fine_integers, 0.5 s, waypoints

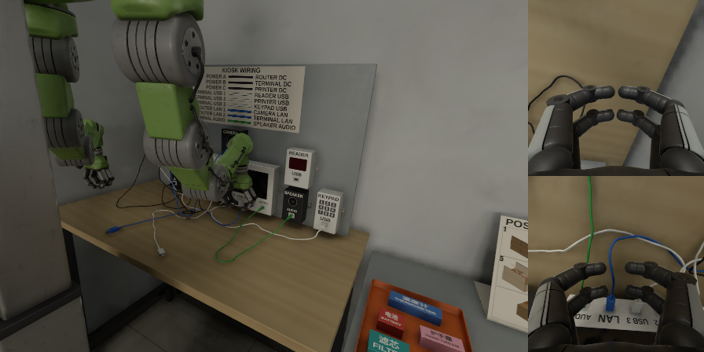R 550 -51 920, 6 1 -100, -17 99 0, 23, tips 18 -19 131, 18 19 131, -18 20 131, -18 -19 131. L 360 560 922, 4 1 -100, -17 99 0, 3, tips 19 10 131, 18 -10 130, -18 -10 130, -18 9 131. Base. Camera -247 -581 1336, 85 46 -28, 49 -87 6
55047,-5054,92036,-2558,30718,111,2273,1848,-1934,13069,1842,1939,13072,-1842,2031,13082,-1842,-1945,13079,35956,55986,92235,-2677,30855,37,344,1873,994,13057,1842,-950,13035,-1842,-963,13039,-1842,892,13075,0,0,0

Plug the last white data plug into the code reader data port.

48895,-4673,91790,-15389,26885,356,785,1848,-1268,13074,1842,986,13075,-1842,1084,13082,-1842,-993,13081,35968,56000,92227,-2676,30851,47,346,1872,988,13057,1842,-900,13059,-1842,-909,13052,-1842,982,13129,6,-3,-1
